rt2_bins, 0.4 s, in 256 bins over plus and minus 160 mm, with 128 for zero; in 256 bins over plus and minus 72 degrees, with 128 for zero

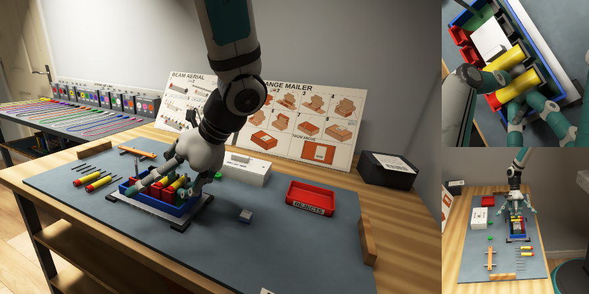R 547 -76 77, 10 49 -87, -18 -85 -50, 28, tips 0 -22 146, 112 -36 130, 13 17 147, -13 17 147, -113 -37 129. Base. Camera 166 -254 338, 90 21 -38, 25 -97 5

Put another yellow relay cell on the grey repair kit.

0 129 130 124 128 128 128 209 128 128 128 128 128 128 128 128 128 128 128 128 128 128 128 128 128 128
